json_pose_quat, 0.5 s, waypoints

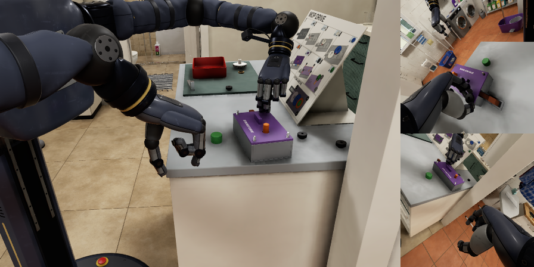R 452 -107 1006, 0 0 -100, 69 72 0, 27, tips 15 17 124, 15 75 125, 6 43 74, -10 41 66, -21 39 59. L 519 315 951, 0 0 -100, 7 100 0, 19, tips 15 -29 124, 24 -63 126, 6 -62 126, -10 -40 66, -22 -39 60. Base. Camera 655 -510 1286, -34 83 -45, 93 35 -4
{"right": {"position": [0.452, -0.107, 1.006], "rotation": [0.001, 0.373, 0.928, 0.000], "gripper": 0.027, "thumb": [0.015, 0.017, 0.124], "index": [0.015, 0.075, 0.125], "middle": [0.006, 0.043, 0.074], "ring": [-0.010, 0.041, 0.066], "little": [-0.021, 0.039, 0.059]}, "left": {"position": [0.519, 0.315, 0.951], "rotation": [0.000, 0.033, 0.999, 0.000], "gripper": 0.019, "thumb": [0.015, -0.029, 0.124], "index": [0.024, -0.063, 0.126], "middle": [0.006, -0.062, 0.126], "ring": [-0.010, -0.040, 0.066], "little": [-0.022, -0.039, 0.060]}, "base": [0.000, 0.000, 0.000]}

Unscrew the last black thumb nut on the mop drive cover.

{"right": {"thumb": [0.015, 0.018, 0.124], "middle": [0.006, 0.043, 0.073], "little": [-0.021, 0.038, 0.059]}, "left": {"position": [0.518, 0.316, 0.950], "rotation": [-0.002, -0.289, 0.957, 0.002], "gripper": 0.000, "thumb": [0.017, -0.047, 0.119], "index": [0.022, -0.053, 0.122], "middle": [0.005, -0.052, 0.122], "ring": [-0.010, -0.040, 0.063], "little": [-0.021, -0.039, 0.058]}}
